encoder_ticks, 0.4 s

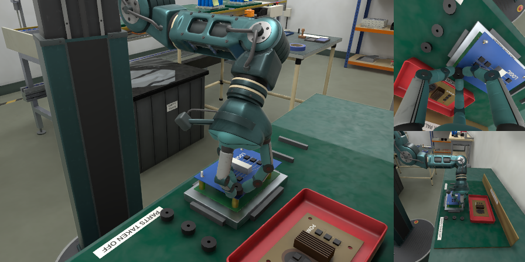R joints -19 20 70 -40 -87 -92, 496 71 83, 0 0 -100, -38 93 0, 18, tips 0 -19 151, 14 8 150, -14 8 151. Torso joints 825. Base. Camera 849 -243 428, -75 49 -46, 55 84 0
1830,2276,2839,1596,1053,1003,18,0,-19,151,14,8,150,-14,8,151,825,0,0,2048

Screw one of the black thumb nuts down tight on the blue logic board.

1843,2366,2691,1639,885,1299,3,0,2,140,-9,-5,135,10,-6,134,825,0,0,2048
